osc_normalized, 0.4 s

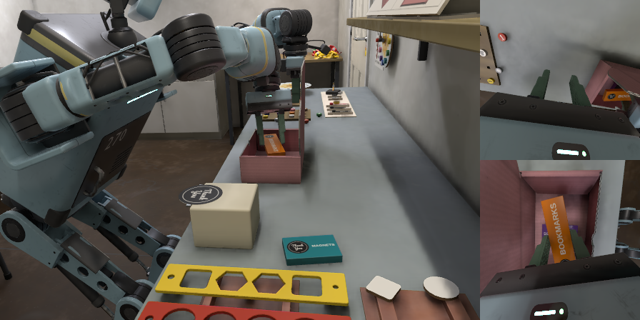R 507 13 67, 11 -40 -91, -96 -26 0, 40. L 553 241 127, -1 0 -100, 1 -100 0, 40. Base. Camera 621 -843 349, -21 91 -36, 98 20 -7

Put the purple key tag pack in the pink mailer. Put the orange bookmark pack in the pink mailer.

[0.001, 0.009, -0.159, -0.001, 0.000, -0.005, 0.06, 0.000, 0.000, 0.000, 0.000, 0.000, 0.000, 0.28, 0.000, 0.000, 0.000]
